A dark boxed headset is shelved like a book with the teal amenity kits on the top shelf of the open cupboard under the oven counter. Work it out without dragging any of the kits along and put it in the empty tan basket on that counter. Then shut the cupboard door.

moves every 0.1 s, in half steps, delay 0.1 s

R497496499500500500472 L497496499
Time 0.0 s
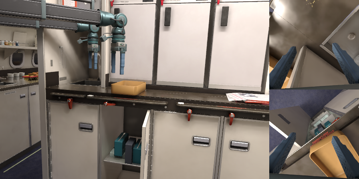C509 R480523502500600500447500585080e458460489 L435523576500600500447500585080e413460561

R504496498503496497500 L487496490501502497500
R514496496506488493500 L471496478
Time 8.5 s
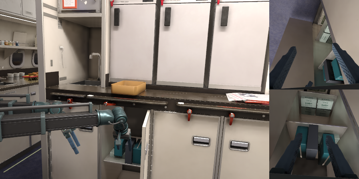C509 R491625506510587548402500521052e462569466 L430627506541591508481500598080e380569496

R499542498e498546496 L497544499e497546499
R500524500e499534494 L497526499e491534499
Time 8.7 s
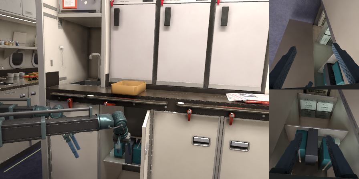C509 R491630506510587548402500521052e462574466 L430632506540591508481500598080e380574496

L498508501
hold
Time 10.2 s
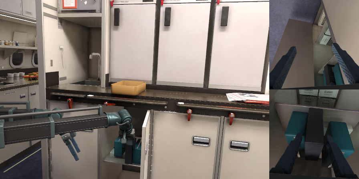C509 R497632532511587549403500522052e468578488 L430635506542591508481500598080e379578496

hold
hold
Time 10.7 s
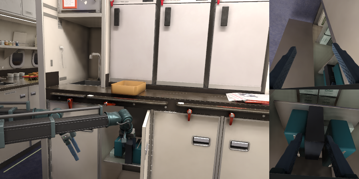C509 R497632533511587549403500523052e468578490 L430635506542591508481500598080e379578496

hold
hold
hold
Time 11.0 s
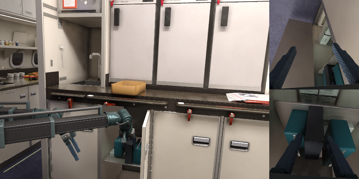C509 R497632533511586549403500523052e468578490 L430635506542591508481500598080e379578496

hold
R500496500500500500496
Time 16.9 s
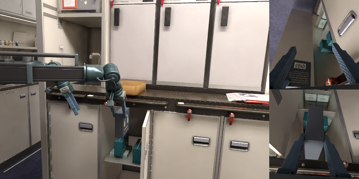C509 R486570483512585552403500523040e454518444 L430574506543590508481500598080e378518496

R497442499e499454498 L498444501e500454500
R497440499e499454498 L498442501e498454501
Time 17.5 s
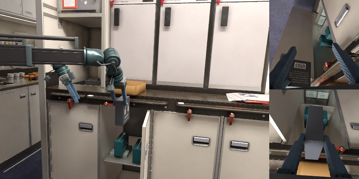C509 R486555483512585552403500523040e454503444 L430559506543590508481500598080e378503496

R497442499e499454498 L497442499e498454501
R497442499e499454498 L497442499e500454500
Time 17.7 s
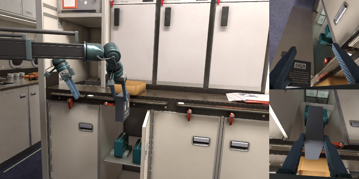C509 R486551483512585552403500523040e454498444 L430554506543590508481500598080e378498496

R497442499e499454498 L498442501e500454500
R496442502e499454498 L498442501e498454501
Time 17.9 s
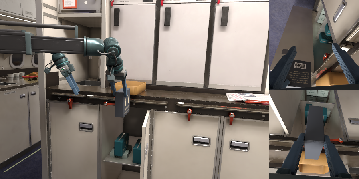C509 R486545483512585552403500523040e454493444 L430549506543590508481500598080e378493496

R496444502e500454500 L498444501e500454500
R498448501e502454504 L497450499e503454501
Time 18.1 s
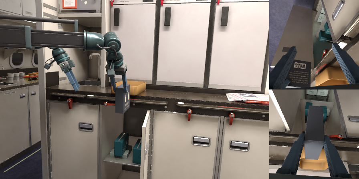C509 R485541483512585552403500523040e454488444 L430544506543590508481500598080e378488496

R497456499e502456506 L497456499e507456501
R497466499e502466504 L497466499e504466500
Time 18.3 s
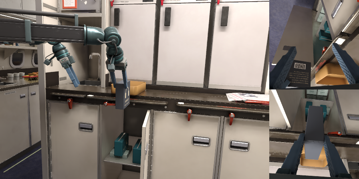C509 R486536483512585551403500523040e454483444 L430539506542590508481500598080e379483496

R497476499e500478500 L498476501e500478500
R498484501e500488500 L498484501e500488500
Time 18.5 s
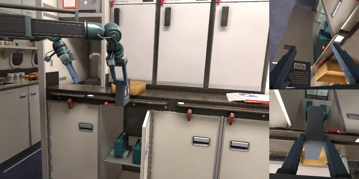C509 R486533483512586550403500523040e454479444 L430536506541591508481500598080e379479496

R498490501
hold
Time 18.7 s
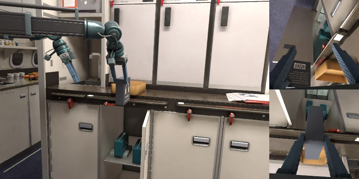C509 R486532483512586550403500523040e454478444 L430535506542591508481500598080e379478496

hold
R497492499 L496494500
R496480500e499486498 L496482500e500486500
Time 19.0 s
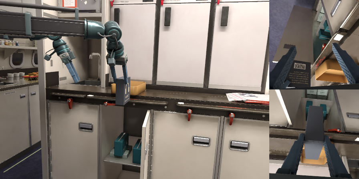C509 R486532483512586550403500523040e454478445 L430535506542591508481500598080e379478496

R496464500e500468500 L497466499e500468500
R497450499e499458498 L497450499e497458499
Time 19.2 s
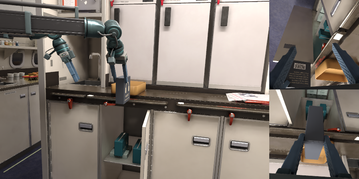C509 R486530483512586550403500523040e454477444 L430533506542591508481500598080e379477496

R497440499e499454494 L497442499e495454498
R497438499e499454494 L497440499e493454499
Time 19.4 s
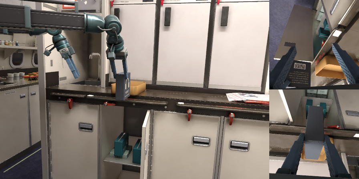C509 R486525483512585551403500523040e454472444 L430528506542590508481500598080e379472496

R497442499e499454498 L498444501e498454501
R498452501e502454506 L496454502e505454502
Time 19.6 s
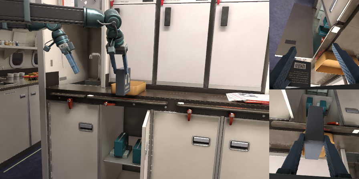C509 R485519483512585551403500523040e454467444 L430523506543590508481500598080e379467496

R498470501e502472506 L496472502e505472502
hold
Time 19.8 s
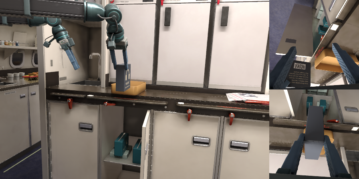C509 R486515483512586550403500523040e454462444 L430518506541591508481500598080e379462496

hold
L497498499
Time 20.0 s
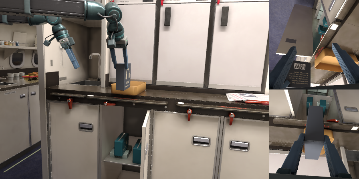C509 R486515483512586550403500523040e454461444 L430518506541591508481500598080e379461496

R496496500
hold
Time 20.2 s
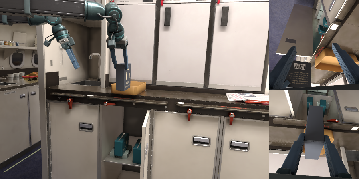C509 R486515483512586550403500523040e454461444 L430518506542591508481500598080e379461496

R498492516504500498500
R502488540506500498500
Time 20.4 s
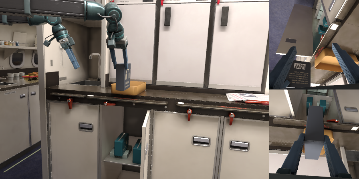C509 R485515483512586550403500523040e454461444 L430518506542591508481500598080e379461496

R504486566510500498500
R507482582512502497500
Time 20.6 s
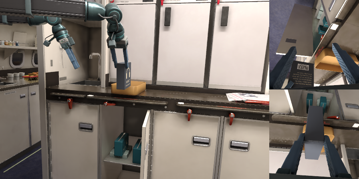C509 R486514488513584552403500523040e454461447 L430518506542591508481500598080e379461496

R508482590512502497500
R509484596510502498500
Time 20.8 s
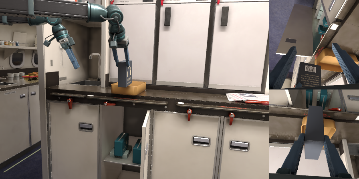C509 R487513497514582556403500524040e455461452 L430518506542591508481500598080e379461496

R510486598507502497500
R510490598506502498500
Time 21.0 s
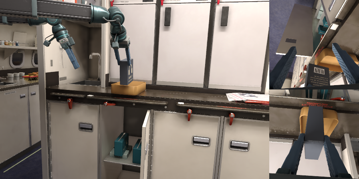C509 R488512508514580558403500525040e456461460 L430518506542591508481500598080e379461496

R509490592504502498500
R508492584
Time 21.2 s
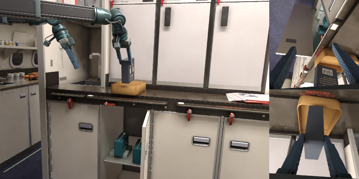C509 R490511518515579559403500525040e457461468 L430518506542591508481500598080e379461496

R505494567502502499500
R503494553
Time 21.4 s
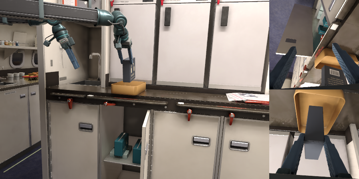C509 R491511526516579559403500526040e458461476 L430518506542591508481500598080e379461496

R501494532
R499494513
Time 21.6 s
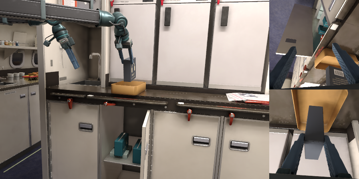C509 R491511532516579559404500526040e459461481 L430518506542591508481500598080e379461496

hold
hold
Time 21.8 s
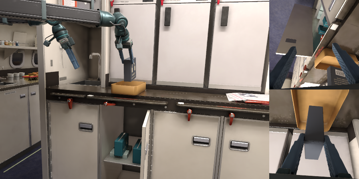C509 R491511532516579559404500526040e459461483 L430518506542591508481500598080e379461496

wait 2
R497502499e502506499 L497504499e502506499
R497516499e502522499 L497518499e502522499
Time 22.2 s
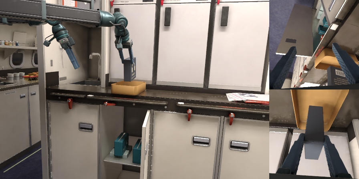C509 R491511532516579559404500526040e459461483 L430518506542591508481500598080e379461496

R497534499e503536501 L499534498e503536501
R497542499e503544501 L499544498e503544501
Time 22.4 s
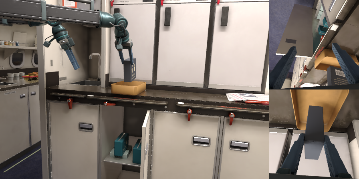C509 R491513532516579559404500526040e459463483 L430520506542591508481500598080e379463496

R497540499e502546499 L497542499e500546500
R497528499e502532499 L497530499e500532500
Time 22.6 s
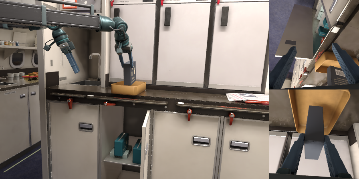C509 R491517532516579559404500526040e459468483 L430525506542591508481500598080e379468496

hold
hold
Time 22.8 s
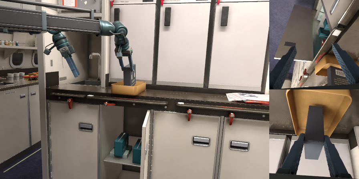C509 R491521532516579559404500526040e459472483 L430529506542591508481500598080e379472496

hold
hold
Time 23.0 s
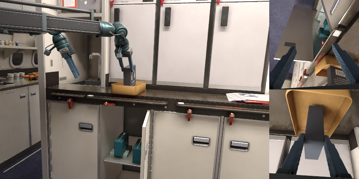C509 R491522532516579559404500526040e459472483 L430529506542591508481500598080e379472496

R498496501
R498502505496500502500
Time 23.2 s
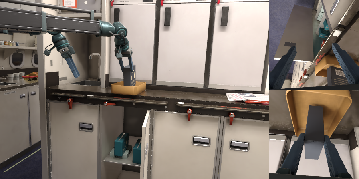C509 R491522532516579559404500526040e459472483 L430529506542591508481500598080e379472496

R499508509493500503500
R502514514488500503500
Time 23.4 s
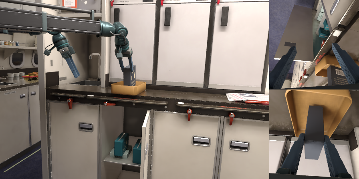C509 R491522533516580558403500526040e459472484 L430529506542591508481500598080e379472496

R502516514486500502500
R501512513486500504500
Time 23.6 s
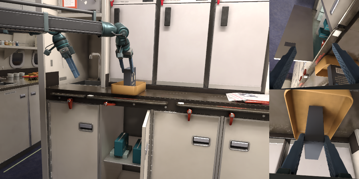C509 R492524535515583554403500526040e461472487 L430529506542591508481500598080e379472496

R499508509491500504522
R498502505
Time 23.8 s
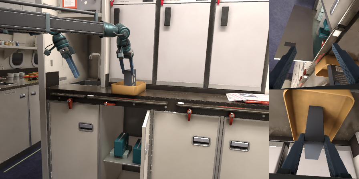C509 R492526536513586550404500526040e462472491 L430529506542591508481500598080e379472496

hold
R497496499500500500500
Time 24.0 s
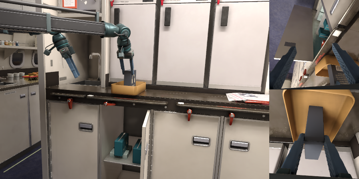C509 R492526536513586549404500526040e463472493 L430529506542591508481500598080e379472496

hold
hold
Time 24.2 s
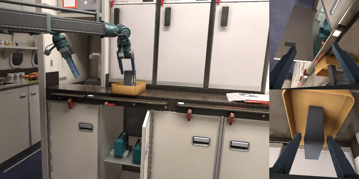C509 R492526536513586549404500526061e463472493 L430529506542591508481500598080e379472496

R498496494
R491496473
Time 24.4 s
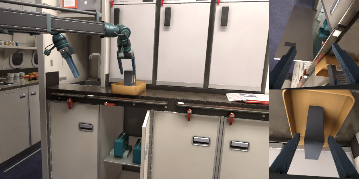C509 R492526536513586549404500526062e463472493 L430529506542591508481500598080e379472496

R485496450
R487496423
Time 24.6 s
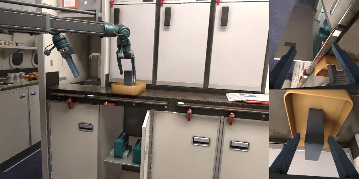C509 R491526533513587548404500526062e462472491 L430529506542591508481500598080e379472496

R498496409501498497496
R524496409502496499500
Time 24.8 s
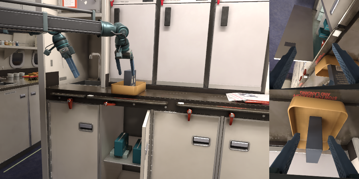C509 R491526524513586549404500526062e460472484 L430529506542591508481500598080e379472496

R547494417502494499500
R561496424502494499500 L498498501
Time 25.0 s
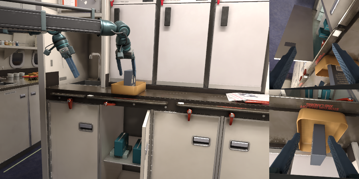C509 R494526515512586549403500524060e462472475 L430529506542591508481500598080e379472496

R563494425502494499496
R563494425502494499500
